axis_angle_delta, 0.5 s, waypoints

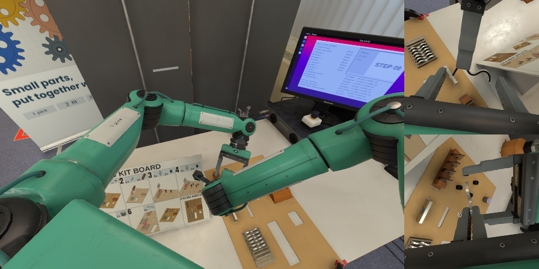R 488 83 985, 70 -2 -72, 72 1 70, 4. L 515 100 970, -70 0 -71, 0 100 0, 83. Base. Camera 131 36 1568, 65 30 -70, 42 -91 0

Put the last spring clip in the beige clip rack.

right position: -1.5 -0.3 1.4; rotation: -0.35 0.73 0.59 1.3; gripper: 0.0
left position: 1.7 0.5 1.3; rotation: -0.55 -0.59 -0.59 1.4
base: 0.0 0.0 0.0
